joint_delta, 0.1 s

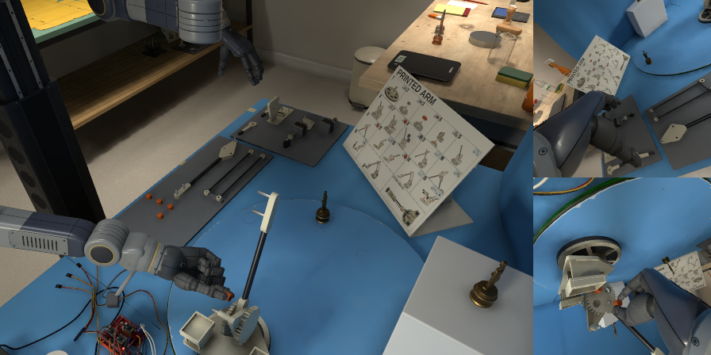R joints 56 44 -94 77 -145 13 62, 647 -182 137, 100 -5 0, 3 71 -70, 3, tips 15 34 125, 16 59 126, 7 45 63, -10 42 56, -22 42 51. L joints -4 91 100 127 -53 -102 -122, 316 393 252, 0 0 -100, -100 0 0, 96, tips 15 12 123, 21 -106 124, 4 -106 125, -13 -107 122, -28 -104 102. Torso joints 623. Base. Camera 947 -541 816, -38 66 -65, 87 49 -1

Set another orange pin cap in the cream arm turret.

R499515479476524470495498t502514496i502487495m500500500r500500500l500500500 B500500500
